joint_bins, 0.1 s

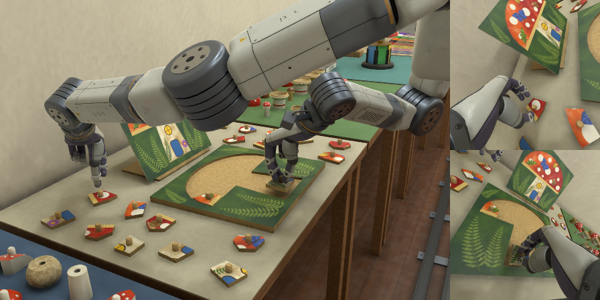R joints 16 -1 -69 105 -24 -105 75, 368 78 52, 1 -1 -100, 97 -24 1, 5, tips 15 35 124, 23 55 125, 6 56 126, -10 41 61, -21 40 55. L joints 57 32 -58 43 91 -53 -53, 699 296 59, 0 0 -100, -70 71 0, 33, tips 15 -23 124, 24 -71 126, 6 -71 125, -9 -40 66, -21 -39 60. Torso joints 777. Base. Camera -39 885 483, 52 -76 -38, -83 -56 -2

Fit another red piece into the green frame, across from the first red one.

128 128 128 128 128 129 128 0 128 128 128 128 128 128 128 128 128 128 128 128 128 128 128 128 128 128 128 128 128 128 88 128 128 128 128 128 128 128 128 128 128 128 128 128 128 128 128 128 128 128
